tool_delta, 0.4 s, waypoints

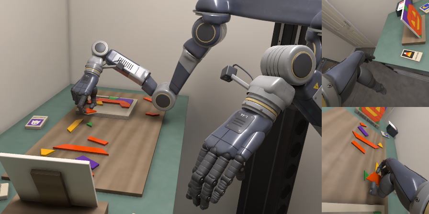R -239 457 1129, -1 100 -1, -35 -1 -94, 18, tips 17 24 107, 17 68 108, 7 45 63, -10 42 57, -22 41 51. L 123 319 492, 0 100 0, 80 0 60, 96, tips 15 12 123, 21 -106 124, 4 -106 125, -13 -107 122, -28 -104 102. Base. Camera 517, 2 35 94, 100 -7 0

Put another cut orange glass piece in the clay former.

R495399501501500484485t500506498i501492497m500500500r500501499l500500500 L500500500500500500500 B500500500
